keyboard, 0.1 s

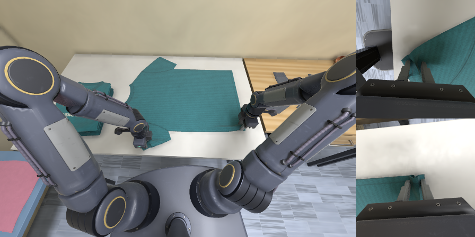R 341 675 364, 0 100 0, -4 0 -100, 25. L -163 675 265, 0 100 0, 4 0 100, 26. Base. Camera 689, 0 86 52, 100 0 0

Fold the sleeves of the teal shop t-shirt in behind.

R> w1 x6 L> w1 x7
